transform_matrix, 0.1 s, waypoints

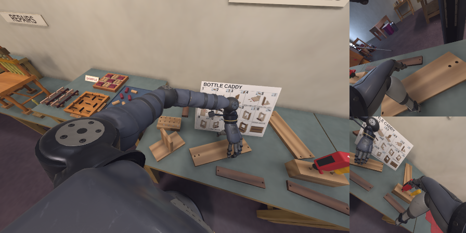R 470 -360 316, 0 0 -100, 88 48 0, 96, tips 15 -12 123, 21 106 124, 4 106 125, -13 107 122, -28 104 102. L 487 25 68, -10 0 -100, 58 81 -5, 96, tips 16 17 121, 21 -107 124, 4 -111 122, -13 -112 119, -28 -109 99. Base. Head 40 51. Camera 109 49 647, 48 41 -77, 64 -77 0
right matrix: -0.479 0.878 -0.002 0.470 0.878 0.479 -0.001 -0.360 0.000 -0.003 -1.000 0.316; gripper: 0.096; thumb: 0.015 -0.012 0.123; index: 0.021 0.106 0.124; middle: 0.004 0.106 0.125; ring: -0.013 0.107 0.122; little: -0.028 0.104 0.102
left matrix: -0.807 0.582 -0.098 0.487 0.585 0.811 0.003 0.025 0.081 -0.055 -0.995 0.068; gripper: 0.096; thumb: 0.016 0.017 0.121; index: 0.021 -0.107 0.124; middle: 0.004 -0.111 0.122; ring: -0.013 -0.112 0.119; little: -0.028 -0.109 0.099
base: 0.000 0.000 0.000
head: 0.699 0.886

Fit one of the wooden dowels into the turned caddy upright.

right matrix: -0.475 0.880 0.002 0.470 0.880 0.475 0.007 -0.360 0.005 0.005 -1.000 0.316
left matrix: -0.807 0.582 -0.101 0.486 0.585 0.811 0.003 0.025 0.084 -0.056 -0.995 0.074; index: 0.021 -0.111 0.122; middle: 0.004 -0.111 0.123; ring: -0.013 -0.111 0.119
head: 0.681 0.889
